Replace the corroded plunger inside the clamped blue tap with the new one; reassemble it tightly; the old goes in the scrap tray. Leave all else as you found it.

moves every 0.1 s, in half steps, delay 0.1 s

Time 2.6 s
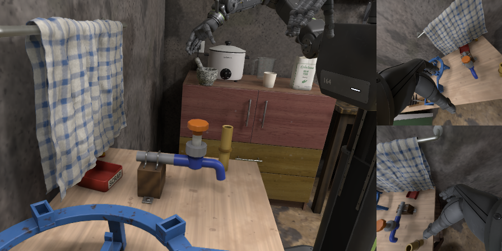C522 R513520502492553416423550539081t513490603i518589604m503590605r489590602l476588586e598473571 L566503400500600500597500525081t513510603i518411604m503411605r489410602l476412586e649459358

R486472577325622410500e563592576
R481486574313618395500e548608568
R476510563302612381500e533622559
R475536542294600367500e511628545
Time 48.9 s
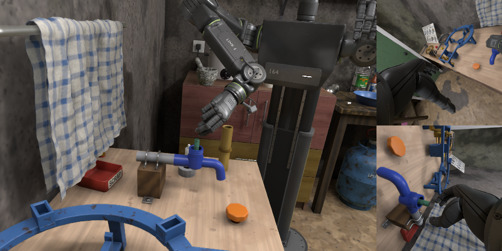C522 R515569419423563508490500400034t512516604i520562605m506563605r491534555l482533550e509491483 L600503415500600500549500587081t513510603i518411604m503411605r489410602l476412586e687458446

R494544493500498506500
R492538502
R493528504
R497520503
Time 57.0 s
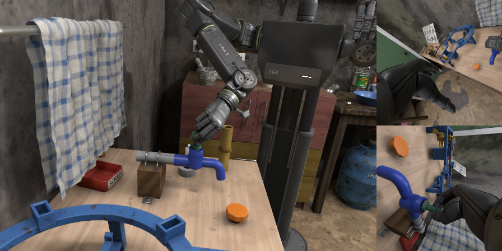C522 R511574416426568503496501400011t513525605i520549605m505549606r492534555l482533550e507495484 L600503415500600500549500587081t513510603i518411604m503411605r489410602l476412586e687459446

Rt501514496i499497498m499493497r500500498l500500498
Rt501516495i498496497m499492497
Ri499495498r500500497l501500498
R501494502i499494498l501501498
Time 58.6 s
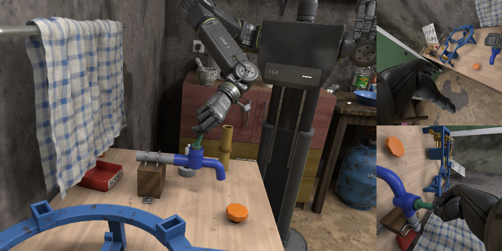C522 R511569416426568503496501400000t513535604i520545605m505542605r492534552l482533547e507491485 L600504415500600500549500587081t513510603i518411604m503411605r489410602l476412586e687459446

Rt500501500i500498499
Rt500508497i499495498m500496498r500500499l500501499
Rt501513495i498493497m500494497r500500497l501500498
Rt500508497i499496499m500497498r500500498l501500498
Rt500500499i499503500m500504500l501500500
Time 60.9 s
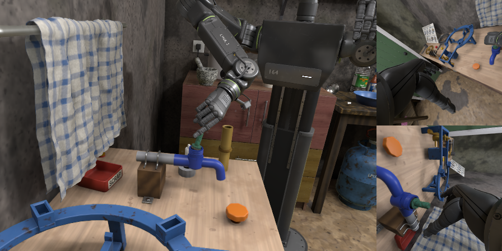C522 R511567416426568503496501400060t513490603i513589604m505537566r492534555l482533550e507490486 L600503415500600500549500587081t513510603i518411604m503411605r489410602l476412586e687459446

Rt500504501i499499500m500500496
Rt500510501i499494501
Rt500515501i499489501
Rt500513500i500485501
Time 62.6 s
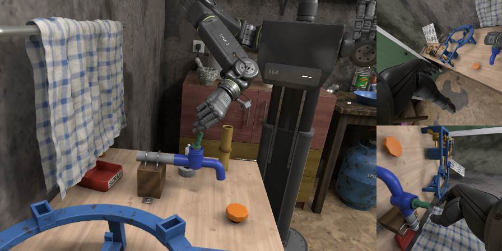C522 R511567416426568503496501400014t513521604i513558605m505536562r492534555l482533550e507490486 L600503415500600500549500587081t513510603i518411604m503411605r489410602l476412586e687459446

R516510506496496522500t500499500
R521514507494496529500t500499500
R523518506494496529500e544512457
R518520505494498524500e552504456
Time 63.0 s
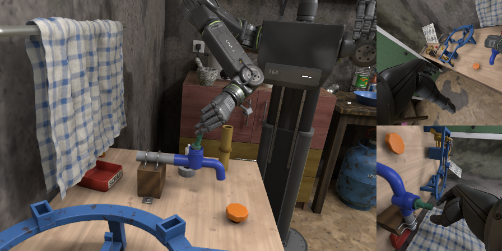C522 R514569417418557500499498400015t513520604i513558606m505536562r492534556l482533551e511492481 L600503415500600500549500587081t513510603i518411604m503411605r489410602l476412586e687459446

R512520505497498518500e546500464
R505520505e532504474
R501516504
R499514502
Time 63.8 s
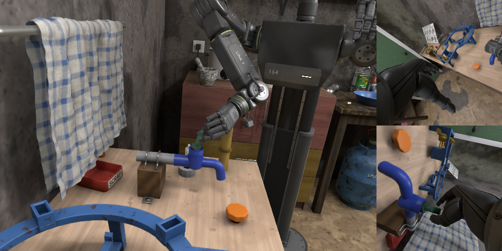C522 R515573417414550499500497400015t513520604i513558606m505536562r492534556l482533551e517493475 L600503415500600500549500587081t513510603i518411604m503411605r489410602l476412586e687459446

hold
Rt500504500i500494499
Rt500505500i500493499
R499498502t500505500
Rt500504500i500496500
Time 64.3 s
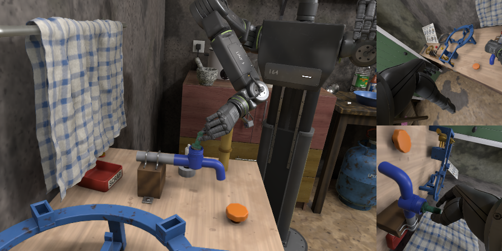C522 R515573417414550499500497400008t513524604i513553605m505536562r492534556l482533551e517493475 L600503415500600500549500587081t513510603i518411604m503411605r489410602l476412586e687459446

Rt500504500i500497500
Rt500504500i500496500
Rt499499500i500496500
Rt500506498i501495498r500500499l500500499
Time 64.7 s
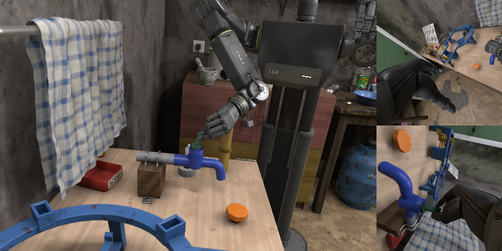C522 R515573417414550499500497400004t513526605i513550606m505536562r492534556l482533551e517493475 L600503415500600500549500587081t513510603i518411604m503411605r489410602l476412586e687459446

Rt501513496i502489496m500500498r500500497l501500498
Rt502519493i503485493m500500497
R499494504l501500498
R501490504i503484494m500500497r500500498l501500498
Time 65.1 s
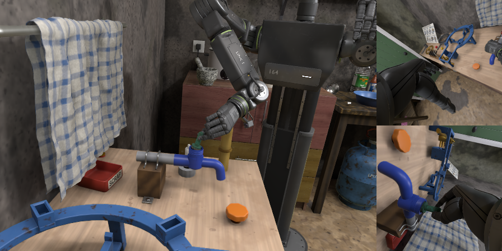C522 R515573417414550499500497400002t513528604i514549605m505537560r492534553l483533548e517493475 L600503415500600500549500587081t513510603i518411604m503411605r489410602l476412586e687459446

R501484502i502483493r500500498
R501482502m500500497r500500498l500500498
R501478504
R501478504m500500497r500500498l500500498
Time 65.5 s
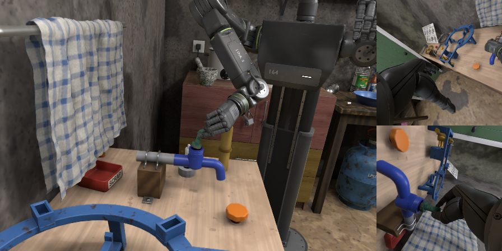C522 R515571417414550499500497400002t514529604i513549605m505537556r492534551l483533546e517491476 L600503415500600500549500587081t513510603i518411604m503411605r489410602l476412586e687459446

R499482502
R499486502
Rm500501498r500501498l500501498
hold
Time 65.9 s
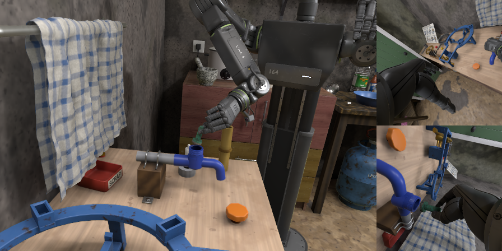C522 R515568417414550499500497400002t514529604i513549605m505537554r492534549l482533545e517490477 L600503415500600500549500587081t513510603i518411604m503411605r489410602l476412586e687459446

R501496504
hold
Rr499501499l500501500
hold
R497498503
R483496513499498498500e489490513
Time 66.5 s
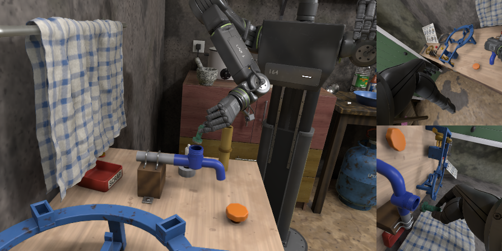C522 R515568417414550499500497400002t514529604i513549605m505538553r491535548l482535543e516489477 L600503415500600500549500587081t513510603i518411604m503411605r489410602l476412586e687459446

R464494527500494494500e468482534
R434492546503488489500
R408492563506484484500e397490608
R388502573506484484500e370520643
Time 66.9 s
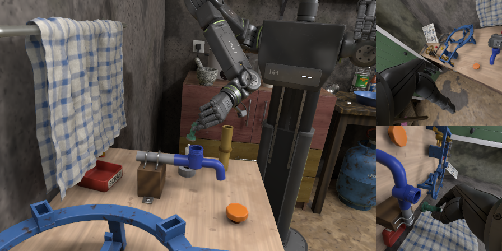C522 R509567421416553496504498400002t514529604i513549605m505538553r491535547l482535543e512487482 L600504415500600500549500587081t513510603i518411604m503411605r489410602l476412586e687459446

R380514575504484484500t500516495r500501499l500501499e367552662
R378532568503484489500e383582662
R379546559500486494500e409598648
R383556549499488498500e431606638
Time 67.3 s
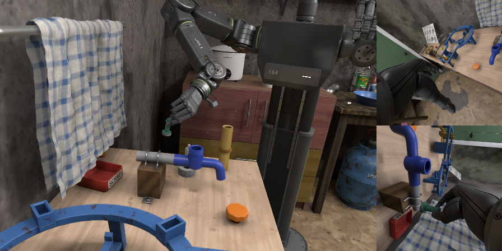C522 R491570432421560490513500401003t512528604i513549605m505538553r491536547l481536542e493492505 L600503415500600500549500587081t513510603i518411604m503411605r489410602l476412586e687459446

R386562545500490500500e452604619
R393564534501492502500e470594594
R402566521501494502500e484580561
R418564504e494572529 Le499502498
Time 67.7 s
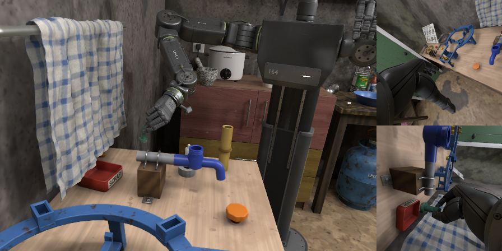C522 R471581438422561486518500402003t512528604i513549605m505538553r491536547l481536542e483512527 L600503415500600500549500587081t513510603i518411604m503411605r489410602l476412586e687459446

R433562492e500564506
R453550486t503517494e502550493
R467538486
R480524489
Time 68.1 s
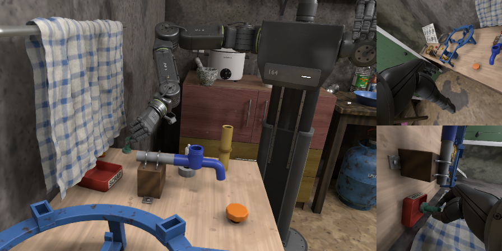C522 R462590437422561485519501402003t512528604i513549605m505538553r491536547l481536542e483519528 L600503415500600500549500587081t513510603i518411604m503411605r489410602l476412586e687459446

R488516493
hold
hold
hold
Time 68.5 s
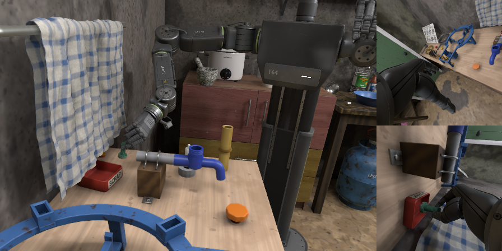C522 R460593436422561485519500402003t512528604i513549605m505538553r491536547l481536542e483522527 L600503415500600500549500587081t513510603i518411604m503411605r489410602l476412586e687459446

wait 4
R504496499
hold
hold
R502498501
hold
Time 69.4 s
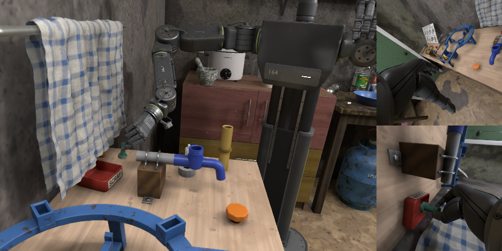C522 R460592435422561485519500402003t512528604i513549605m505538553r491536547l481536542e483522526 L600503415500600500549500587081t513510603i518411604m503411605r489410602l476412586e687459446

hold
R490504494
R477510486
R467516478
R464520477
R465526479
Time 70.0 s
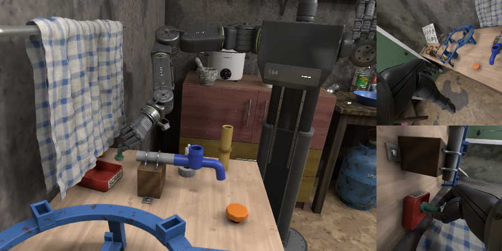C522 R456594433422561485519500402003t512528604i513549605m505538553r491536547l481536542e484523523 L600503415500600500549500587081t513510603i518411604m503411605r489410602l476412586e687459446

R470530481
R473532485
R478534488
R482534488
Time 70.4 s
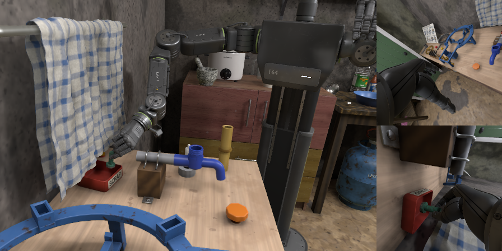C522 R451599430422561485519500402003t512528604i513549605m505538553r491536547l481536542e485526520 L600503415500600500549500587081t513510603i518411604m503411605r489410602l476412586e687459446

R486534487
R489530491
R494524493t504517493
R498518499
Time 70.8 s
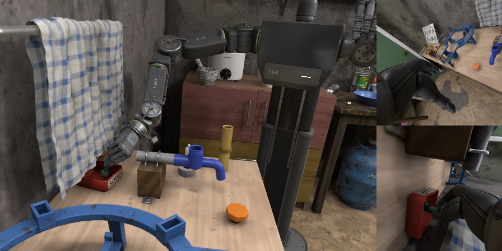C522 R448605428422561485519500402003t512528604i513549605m505538553r491536547l481536542e487532516 L600503415500600500549500587081t513510603i518411604m503411605r489410602l476412586e687459446

R500512500
hold
hold
hold
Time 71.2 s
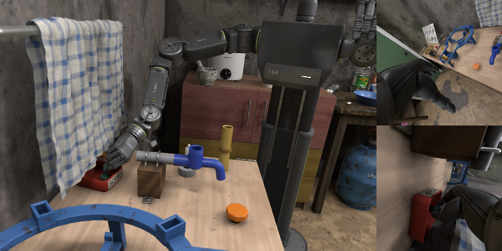C522 R448607428422561485519500402002t514529604i513549605m505538553r491536547l481536542e487533515 L600503415500600500549500587081t513510603i518411604m503411605r489410602l476412586e687459446

hold
R501502502t501512496i502487495
R501502502t501504499i501496499
Rt501500500i500501500e502496491
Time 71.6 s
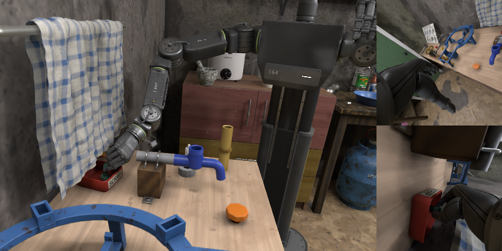C522 R448607428422561485519500402003t513528604i513549605m505538553r491536547l481536542e487533515 L600503415500600500549500587081t513510603i518411604m503411605r489410602l476412586e687459446

Rt501499500i500501500
Rt501498500i500501500
R502496501t500498500i500502500
R512486507t500495500i500505500m500500501r500499501l500499501
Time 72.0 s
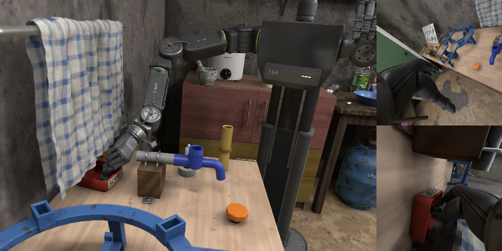C522 R448607428422561485519500402006t513526604i513552606m505538553r491536547l481536542e487532514 L600503415500600500549500587081t513510603i518411604m503411605r489410602l476412586e687459446

R526474511m500501503l501497502
R538462518499498502500m500498506r500498505l500499503
R549456526499496504500t499499500m500499504r500499504l501499505
R557456546496492509500m500498504
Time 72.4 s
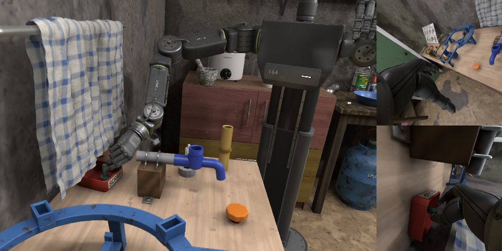C522 R451604429422560485519500402012t513522604i513556606m505538556r491535549l482533544e486530517 L600503415500600500549500587081t513510603i518411604m503411605r489410602l476412586e687459446

R564456565496488516500m500499503r500500502l500500503
R559464585492484525500
R550474598490480532500m500500502r500500502l500500501e492498596
R533488603487478537500e498506596
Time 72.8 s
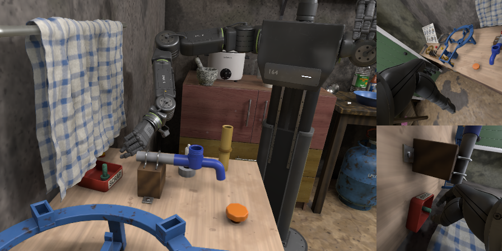C522 R460598437418554479525500403012t512522604i513557606m505535560r491534552l482533548e484527528 L600503415500600500549500587081t513510603i518411604m503411605r489410602l476412586e687459446

R519498605486476539500m500501501r500500502e503508593
R504506605485476542500m500501501r500500502l501500501e507512585
R496512605483476542500e510512572
R484518604482478538500
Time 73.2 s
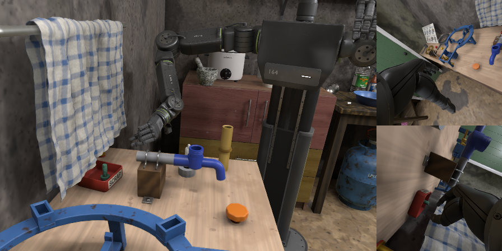C522 R463596455412532464538500407012t512522604i513557606m505536562r491534555l482533549e484528546 L600503415500600500549500587081t513510603i518411604m503411605r489410602l476412586e687459446

R472524601483482534500
R465524589485486527500
R463524575489490522500
R468518557492492517500
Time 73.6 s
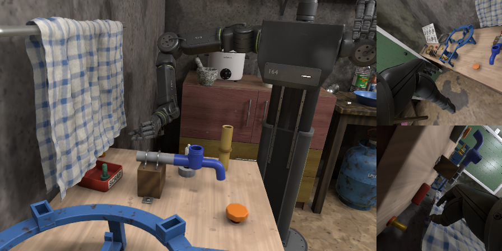C522 R460599468412514455546499411012t512522604i513557606m505536562r491534555l482533550e485530552 L600503415500600500549500587081t513510603i518411604m503411605r489410602l476412586e687459446

R476512540495494512500
R485508527
R490504517497500505500
R494502510
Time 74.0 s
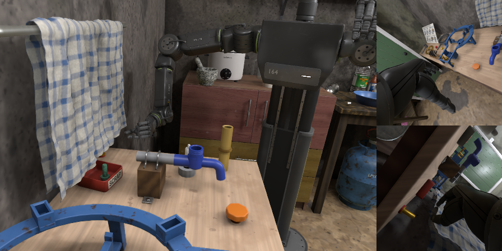C522 R455601476413505451549500413012t512522604i513557606m505536562r491534555l482533550e486531553 L600503415500600500549500587081t513510603i518411604m503411605r489410602l476412586e687459446

hold
hold
hold
hold
R493512496t500496500i499504500
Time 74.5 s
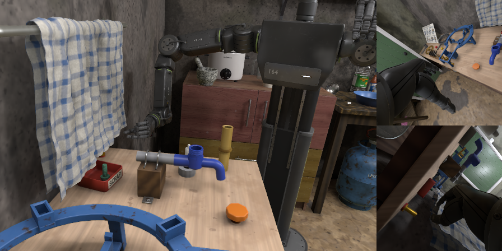C522 R454601477413504451549500413012t512522604i513557606m505536562r491534555l482533550e486531553 L600503415500600500549500587081t513510603i518411604m503411605r489410602l476412586e687459446

R483524490
R473538487
R468544482
R463542479
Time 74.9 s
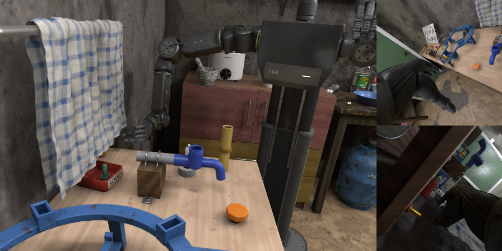C522 R450607475413504451549500413018t512518604i512561606m505536562r491534555l482533550e486535548 L600503415500600500549500587081t513510603i518411604m503411605r489410602l476412586e687459446

R458534475
R453522474500500500500
R451512472
R451506472
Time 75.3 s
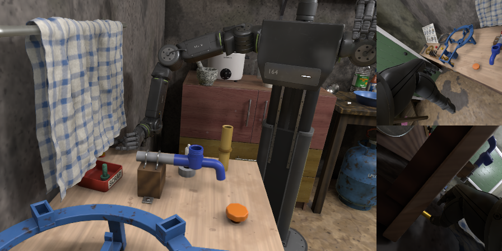C522 R443611471413504451549499413018t512518604i512561606m505536562r491534555l482533550e487541541 L600503415500600500549500587081t513510603i518411604m503411605r489410602l476412586e687459446

R453502474
R461500478
R470498481
R480498487
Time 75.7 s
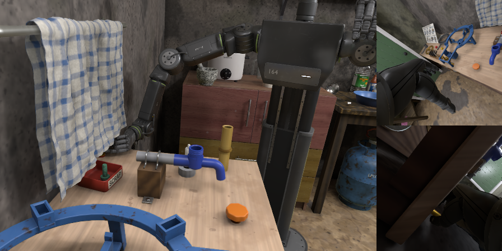C522 R435612467413504451549500413018t512518604i512561606m505536562r491534555l482533550e488544536 L600503415500600500549500587081t513510603i518411604m503411605r489410602l476412586e687459446

R487498491
hold
hold
hold
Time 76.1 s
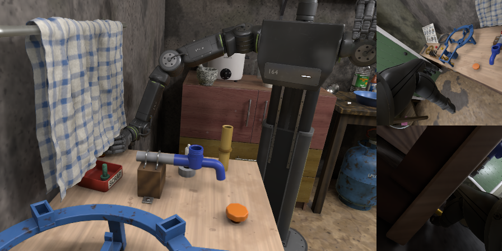C522 R434612466413504451549500413018t512518604i512561606m505536562r491534555l482533550e488544535 L600503415500600500549500587081t513510603i518411604m503411605r489410602l476412586e687459446

hold
Rt500505500i500494500
hold
Ri500493499
Rt500504500i500493499
hold
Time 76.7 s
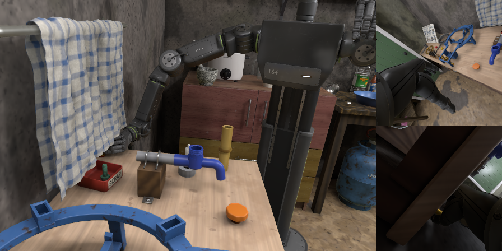C522 R434612466413504451549500413010t512523604i513554605m505536562r491534555l482533550e488544535 L600503415500600500549500587081t513510603i518411604m503411605r489410602l476412586e687459446

Rt500503500i500496500
Rt500503500i500497500
Rt500504500i500496500
Rt500501500i500499500
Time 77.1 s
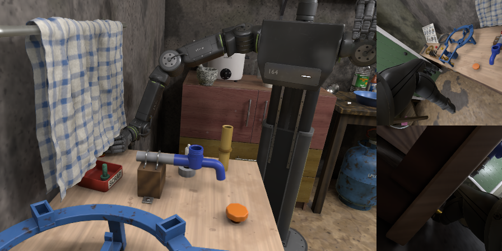C522 R434612466413504451549500413005t512525604i513550605m505536562r491534555l482533550e488544535 L600503415500600500549500587081t513510603i518411604m503411605r489410602l476412586e687459446

Rt501506498i501494498m500500499r500500499
Rt501511496i502489495m500500497r500500497l500500498
Rt501514495i502486494
R515494500m500500497
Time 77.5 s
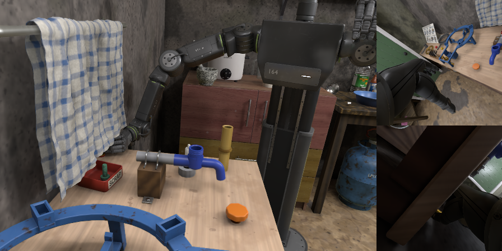C522 R434612466413504451549500413003t513526604i513548605m505536561r491534554l482533549e488544535 L600503415500600500549500587081t513510603i518411604m503411605r489410602l476412586e687459446

R529492498t501514495m500500497r500500498l501500498
R553492496r500500498
R572492496m500500497r500500498l500500498
R586494495
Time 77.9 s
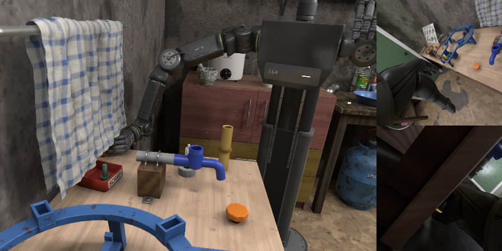C522 R438611465413504451549500413003t513527604i513548605m505537557r492534551l483533547e487542537 L600503415500600500549500587081t513510603i518411604m503411605r489410602l476412586e687459446

R594494494m500500498r500500498l500500498
R602494492m500500498r500500498
R608492493
R612492491m500501498r500501498l500501499
